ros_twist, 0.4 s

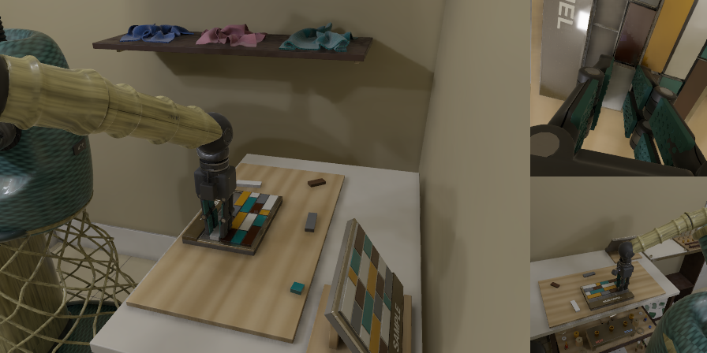R 609 -161 55, -1 0 -100, 98 -17 -1, 22. Base. Camera 835 -987 617, -12 88 -46, 99 13 -2

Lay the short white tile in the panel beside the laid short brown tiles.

twist: {linear: {x: 0.001, y: -0.002, z: -0.001}, angular: {x: 0.00, y: 0.00, z: 0.00}}
gripper: {position: 0.036}
cmd_vel: {linear: {x: 0.000, y: 0.000}, angular: {z: 0.000}}
